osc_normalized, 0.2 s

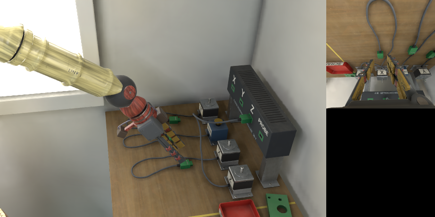R 637 249 68, 55 9 -83, -17 99 -1, 44. Camera 580 -515 812, 1 79 -61, 100 -1 1

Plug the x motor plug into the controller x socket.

[-0.003, -0.001, -0.003, 0.000, 0.000, 0.000, 0.33]
